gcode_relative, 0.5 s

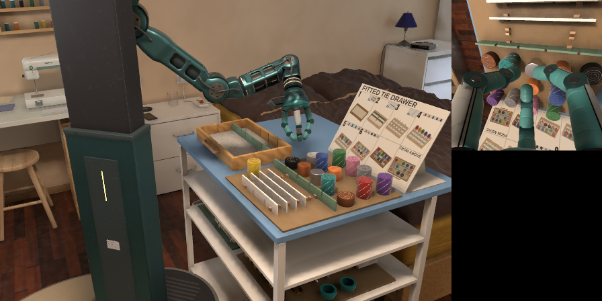R 206 -514 190, -20 -20 -96, 94 23 -24, 20, tips 0 -18 152, 16 9 153, -16 9 153. Base. Camera -1150 -758 724, 86 32 -39, 34 -94 -3

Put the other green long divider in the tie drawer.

G91 G1 X-0.1 Y0.0 Z-17.3 A0.0 B0.0 C0.0 S20.0
